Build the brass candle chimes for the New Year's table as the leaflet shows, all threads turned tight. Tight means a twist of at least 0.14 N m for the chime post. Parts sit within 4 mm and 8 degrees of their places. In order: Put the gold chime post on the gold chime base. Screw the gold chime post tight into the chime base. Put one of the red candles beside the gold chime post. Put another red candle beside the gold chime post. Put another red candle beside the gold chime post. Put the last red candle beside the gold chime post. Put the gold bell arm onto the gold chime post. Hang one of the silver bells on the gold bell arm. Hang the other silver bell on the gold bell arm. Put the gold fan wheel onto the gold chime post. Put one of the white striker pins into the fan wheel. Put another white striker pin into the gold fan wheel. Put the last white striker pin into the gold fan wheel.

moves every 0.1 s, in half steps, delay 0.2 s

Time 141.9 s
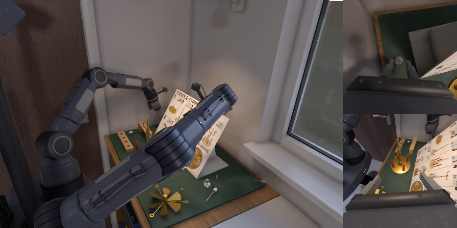C526 R512607453445570546564500577110e500574361 L488656561538592508521499402034e414578503

hold
L500498497
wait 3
L500510497
L500522497
L499532499
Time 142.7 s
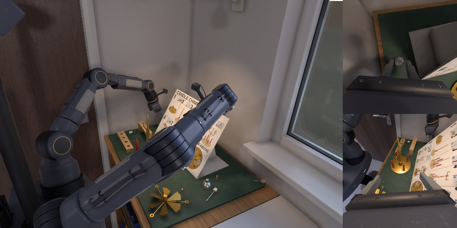C526 R512607452445570546564500577110e500575361 L489658561538592508522500402034e414578503

L499534499
L500530497
L500524497
hold
L497502497
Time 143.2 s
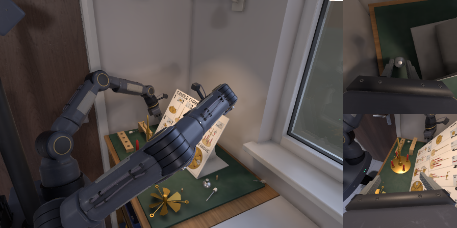C526 R512607452445570546564500577110e500575361 L489666561538592508522500402034e415581505

hold
L500498497500500500473
L500498497
hold
hold
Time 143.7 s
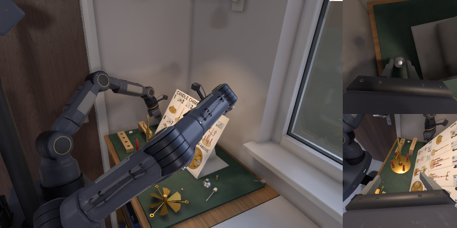C526 R512607452445570546564500577110e500575361 L489668561538592508521500402034e415582505

hold
hold
hold
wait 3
L499478499
L497458497
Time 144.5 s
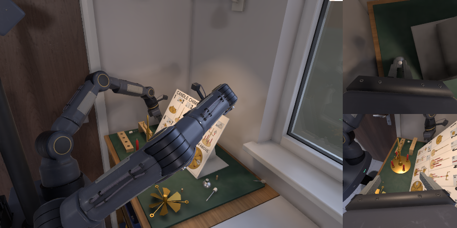C526 R512607452445570546564500577110e500575361 L489668561538592508521500402013e415582505

L493436490
L484424482
L470414467
L458410455
L453410445
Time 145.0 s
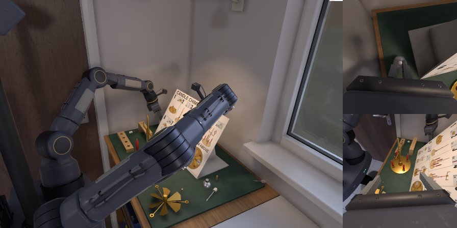C526 R512607452445570546564500577110e500575361 L487656560538592508522500402013e412576502

L456414439
L460424429
L465432419
L470442408
L476450402
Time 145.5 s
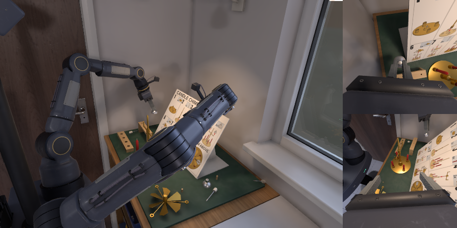C526 R512607452445570546564500577110e500575361 L477636547538592509522500402013e398558489

L482460397
L486468395
L487472394
L489474398
L490478408
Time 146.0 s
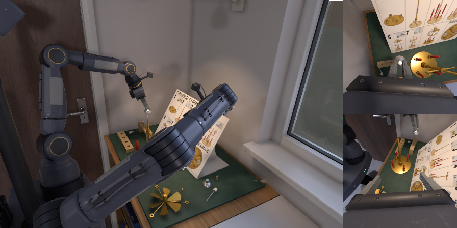C526 R512607452445570546564500577110e500575361 L471623523538592509522500402013e385547473

L491484418
L493502439
L494518466
L499516487
L499506496
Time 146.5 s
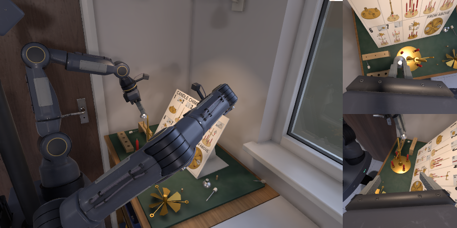C526 R512607452445570546564500577110e500575361 L468618498538592509522500402013e375545464

hold
hold
hold
L499500499
L499506499
L499510499
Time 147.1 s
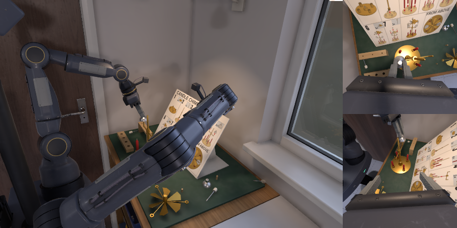C526 R512607452445570546564500577110e500575361 L468621496538592508521500402013e375545464

L499510499
L497510497
L497510497
L499510499
L499508499
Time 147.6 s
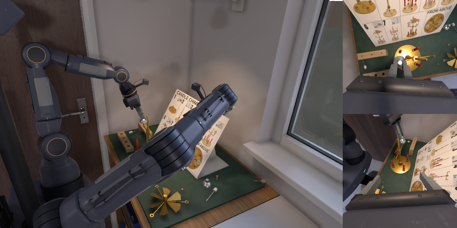C526 R512607452445570546564500577110e500575361 L468623496538592508521500402013e376545464

L499508499
L499510499
L499508499
hold
hold
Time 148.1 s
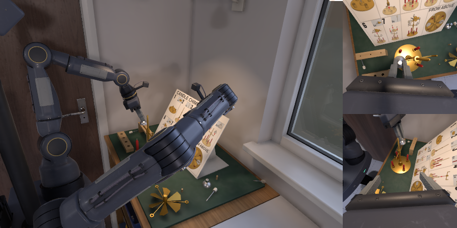C526 R512607452445570546564500577110e500575361 L468626496538592508521500402013e377545465

hold
L500498497500500500513
hold
hold
hold
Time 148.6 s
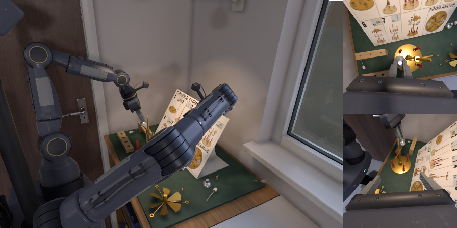C526 R512607452445570546564500577110e500575361 L468627496538592508522500402014e377545465

hold
hold
R503514489496502496460 L497484497
R511532477493504490460 L496468499
R521552465487508484460 L493458496501502499500
R531566458483510480500 L486460492501502496500
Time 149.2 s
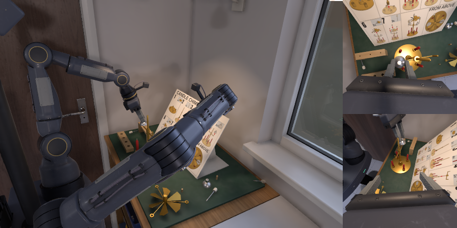C526 R512607452445570546564500577110e500574361 L468627496538592508522500402026e377545465

R537578455479510476460 L469466486503502492500
R540580458477510477460 L450474479503504489540
R544584462476512476460 L428476470504506482540e418504424
R549586470476512476464 L411476462504508476540e398518401
R552582482476512476500 L401474458504508473540e388536397
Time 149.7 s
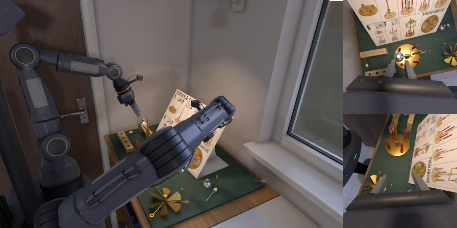C526 R521626442463585537570500571070e498571355 L462617493543590509520500402026e367544457

R557580491475512477500 L402474456503508475540
R559578500476512479500 L405476459503508475540
R555574504477510480500 L409478460503508475539
R537558503484508487500 L428482468501506482500
R517540500493504493500 L449488477500504489500
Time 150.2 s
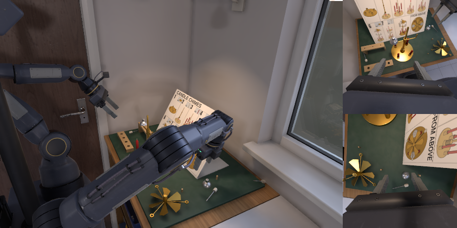C526 R534646437482596521577500564063e500576364 L440611484561578509514500401078e338556431

R507520499 L475494489500502494500
R501506499
hold
hold
hold
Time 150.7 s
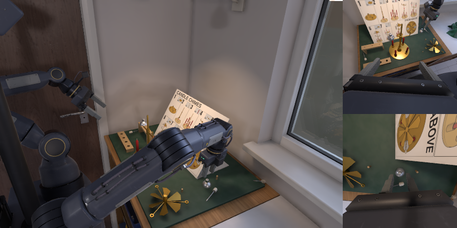C526 R541658438491599512580500560034e501580370 L426608478572569507510500400110e326568422

hold
hold
R497510497
R499524496
R500532497
R499534499
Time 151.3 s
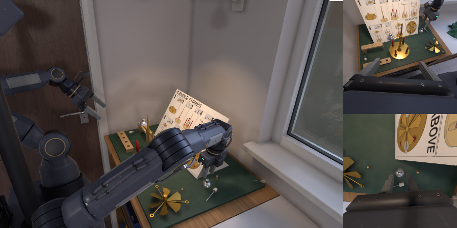C526 R541659438491599512580500560034e501580370 L426608478571570507510500400110e326568422

R499530499
R497524497
R499514499
hold
hold
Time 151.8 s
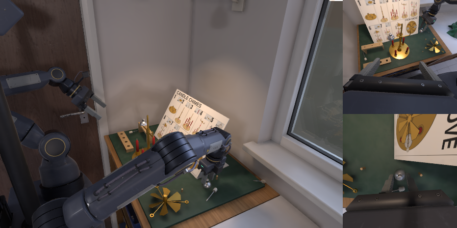C526 R541668438491599512580500560034e503584370 L426608478571570507510500400110e326568422

R499498499500500500474
hold
hold
hold
hold
hold
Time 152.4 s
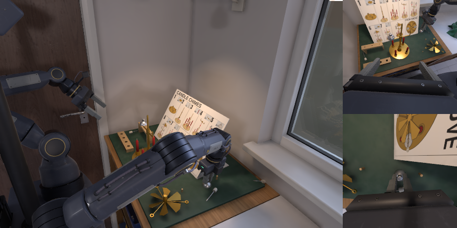C526 R541668438491599512580500560016e503584371 L426608478571570507510500400110e326568422

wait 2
R499478499
R497458500
R489440503
R476432510
R462434518
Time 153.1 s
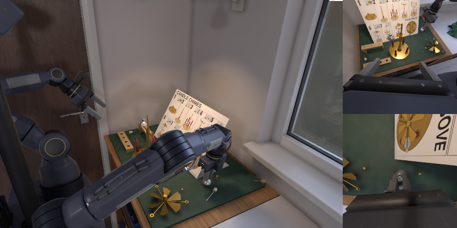C526 R541664438491599512580500560013e502582370 L426608478571570507510500400110e326568422

R449442525
R438438531
R431432535
R425428538
R422432538
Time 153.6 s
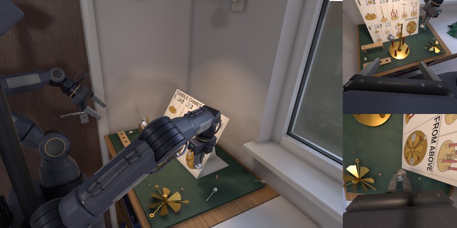C526 R528646445491599512580500560013e496573371 L426608478571570507510500400110e326568422

R419434541
R415436545
R412444545
R410448545
R415458542
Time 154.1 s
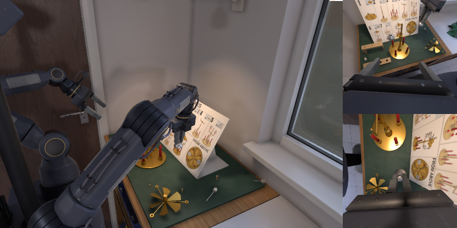C526 R510630455491599512580500560013e486565375 L426608478571570507510500400110e326568422

R422464541
R429472537
R432476534
R452498523
R470516513
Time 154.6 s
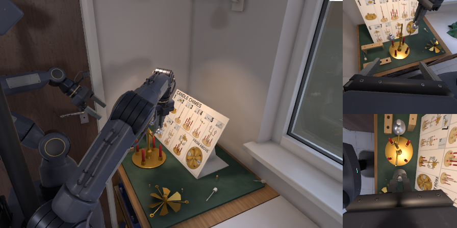C526 R486619467491599512580500560013e477561383 L426608478571570507510500400110e326568422

R487518504
hold
hold
hold
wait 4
R501498496
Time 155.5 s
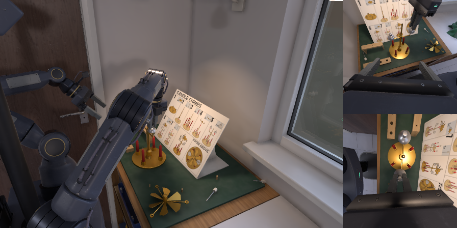C526 R481621470491599512580500560013e474561386 L426608478572570507510500400110e326568422

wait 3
R499500499
R501504499
R501508499
R500510497
R500510497
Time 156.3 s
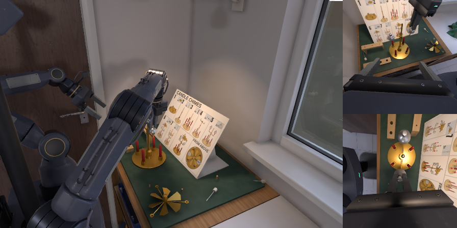C526 R481621470491599512580500560013e475562386 L426608478572570507510500400110e326568422

R500510497
R500510497
R500510497
R500508497
R500508497
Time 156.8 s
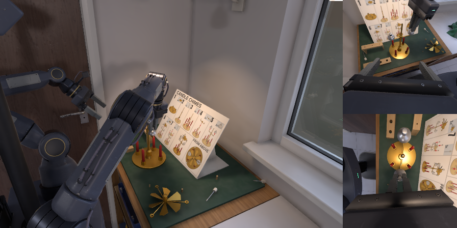C526 R481625470491599512580500560013e475562386 L426608478572570507510500400110e326568422

R500506497
hold
hold
hold
R499498499500500500513
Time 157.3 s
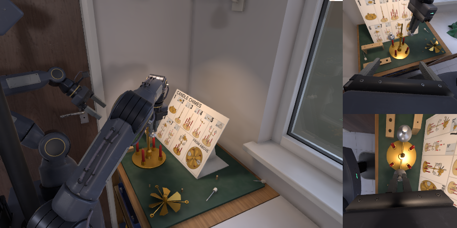C526 R481627470491599512580500560013e476562386 L426608478572570507510500400110e326568422

hold
hold
hold
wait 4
R500482497
R501466493
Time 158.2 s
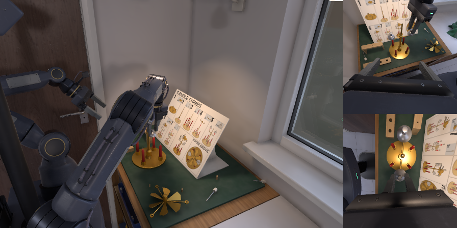C526 R481627470491599512580500560026e475562386 L426608478572570507510500400110e326568422

R504464476504498501500
R508472455506494503500
R517490429508492506500
R521512414508490508510
R524526408510490510500e525486404
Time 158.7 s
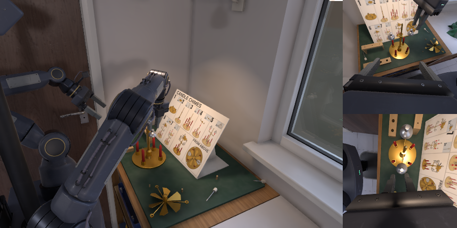C526 R482620466490598514579499562026e476559380 L426608479572570507510500400110e326568422

R524532408510488510500e521492408
R523538409508488508500e515494414
R520544412508490508500
R520550415508490508500
R521556417508490508500
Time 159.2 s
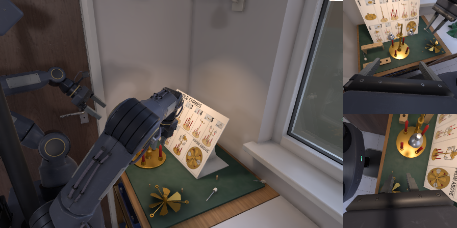C526 R489628441479595522572500570036e481555356 L426607478572570507510500400110e326568422

R520558421506490508500
R518562422506490508500
R517562426506492508500
R517558432507492507500
R511548455504494504500
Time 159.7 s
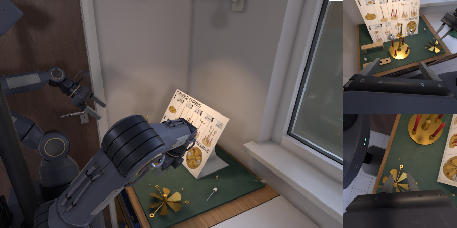C526 R494644419470592526565500576036e484557340 L426608478572570507510500400110e326568422

R504538476
R500520492
R500506497
R500500500500500500500
hold
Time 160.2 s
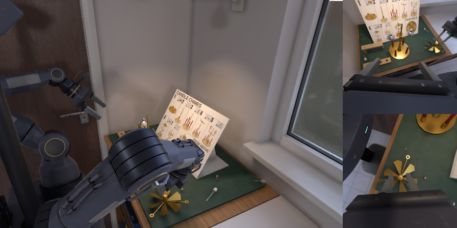C526 R496654411466590527563500578036e487561335 L426608478571570507510500400110e326568422

hold
hold
R499498499
hold
R497498500
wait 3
R500514500
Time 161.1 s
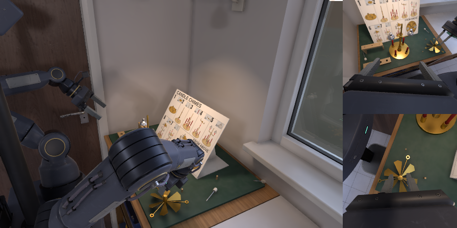C526 R496654411466590527563500578036e487561335 L426608478571570507510500400110e326568422

R500528500
R499536499
R497534500
R497532500
R499528499
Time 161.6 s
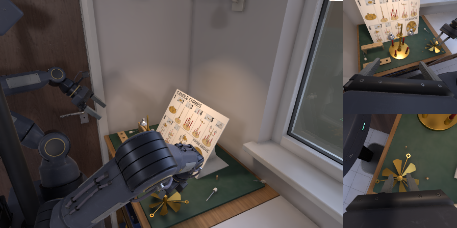C526 R496660411466590527563500578036e490563336 L426608478571570507510500400110e326568422

R499514499
R499504499
hold
R499500499500500500474
hold
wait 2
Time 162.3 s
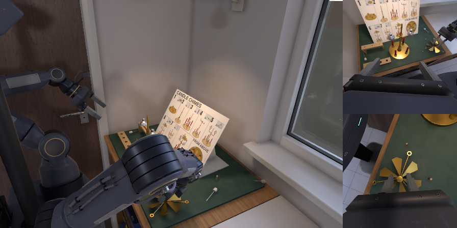C526 R496665411466590527563500578036e492565337 L426608478571570507510500400110e326568422

hold
hold
hold
hold
R500478500
R499456501
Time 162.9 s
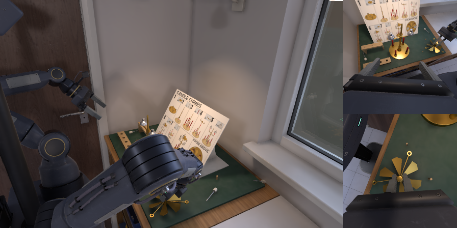C526 R496665411466590527563500578017e492565337 L426608478571570507510500400110e326568422

R499432510500504500500
R499420521500508500500
R497412545500516500500
R497412565500524500500
R496414575500528500500
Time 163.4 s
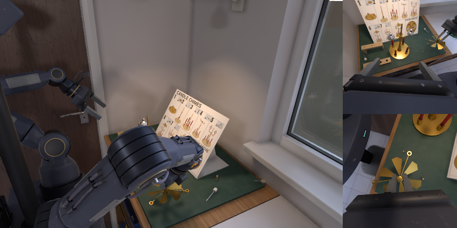C526 R496650415467590529566500575017e487560336 L426607478571570507510500400110e326568422

R496412578500530500500
R494414576500530500500
R494414576503530500500
R490418578503530500500
R486422582500532500500
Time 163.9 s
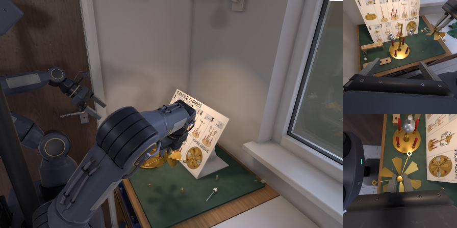C526 R495629433475590535582500557017e481554343 L426608478571570507510500400110e326568422

R477426588500536500500
R473436586500538500500
R466442588501538499500
R458452588501540499500
R452464585500540500500
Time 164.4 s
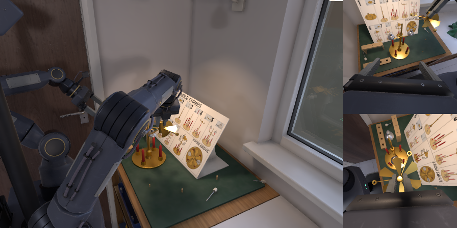C526 R490608457488590542596500526017e476552356 L426608478571570507510500400110e326568422

R451470581501538501500
R455476574503534500500
R459482564501530499500
R473502541500522500500
R486518523501514501500
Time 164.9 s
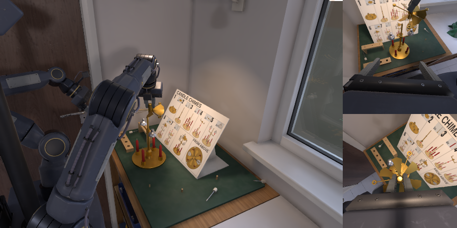C526 R478599480503590543600500493017e466552375 L426608478571570507510500400110e326568422

R496516507
R497506500
hold
hold
hold
hold
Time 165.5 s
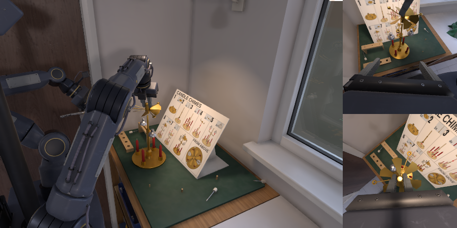C526 R475602485506590543599500484017e463553381 L426608478572570507510500400110e326568422

hold
R501498496
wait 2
R499498496
hold
R500500497
R500504497
R500508497
R500508497
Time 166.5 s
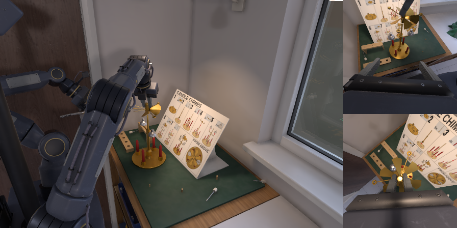C526 R475602484506590543599500484017e463553381 L426608478572570507510500400110e326568422

R500508497
R499510499
R499510499
R500510497
R500510497
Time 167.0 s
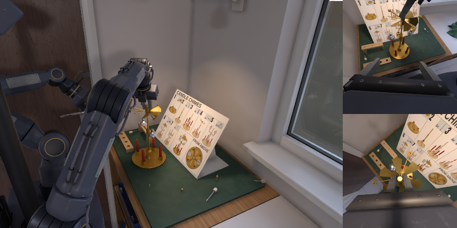C526 R475605484506590543599501484017e463553381 L426608478572570507510500400110e326568422

R500508497
R500510497
R500510497
R500510497
R500508497
